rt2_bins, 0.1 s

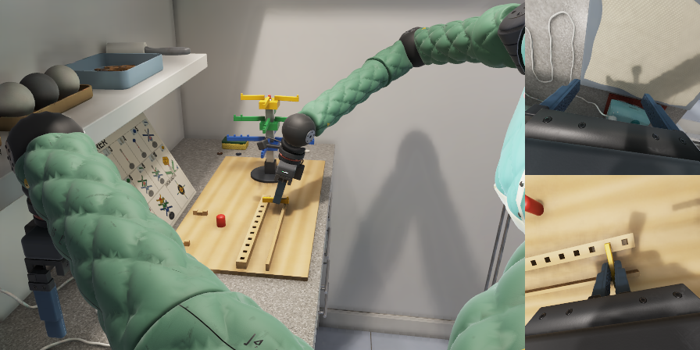R 622 -420 46, 27 -1 -96, -4 -100 0, 9. L 808 302 244, 0 0 -100, 0 100 0, 110. Base. Camera 488 787 642, 13 -91 -40, -99 -14 -2

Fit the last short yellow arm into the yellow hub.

0 128 128 128 128 128 128 255 128 128 128 128 128 128 0 128 128 128
